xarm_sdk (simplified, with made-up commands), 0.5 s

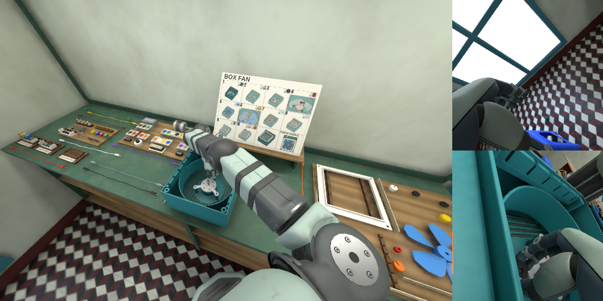R 517 -211 62, 0 0 -100, -98 20 0, 18, tips 12 23 104, 20 54 105, 5 54 104, -8 36 47. L 141 589 169, 0 0 -100, -63 -78 0, 81, tips 13 10 103, 18 -89 104, 3 -89 105, -11 -90 102. Base. Head -31 46. Camera 124 -40 651, 60 -36 -72, -52 -86 0
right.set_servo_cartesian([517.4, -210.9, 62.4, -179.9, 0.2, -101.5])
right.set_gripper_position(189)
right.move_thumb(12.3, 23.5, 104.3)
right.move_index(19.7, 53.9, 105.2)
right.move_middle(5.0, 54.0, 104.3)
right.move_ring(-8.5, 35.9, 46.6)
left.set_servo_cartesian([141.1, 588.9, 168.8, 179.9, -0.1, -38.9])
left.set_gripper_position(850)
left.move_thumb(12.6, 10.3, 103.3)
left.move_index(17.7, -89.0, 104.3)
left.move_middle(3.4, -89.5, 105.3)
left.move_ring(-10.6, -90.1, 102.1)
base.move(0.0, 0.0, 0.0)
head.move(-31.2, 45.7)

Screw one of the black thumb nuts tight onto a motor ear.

right.set_servo_cartesian([518.1, -211.5, 62.8, -179.7, -0.2, -77.8])
right.set_gripper_position(209)
right.move_thumb(12.4, 22.5, 104.3)
right.move_index(19.8, 55.0, 105.2)
right.move_middle(5.0, 55.1, 104.4)
right.move_ring(-8.5, 36.0, 46.5)
left.set_servo_cartesian([140.8, 589.1, 168.7, 180.0, -0.1, -38.9])
base.move(0.0, -0.1, 0.0)
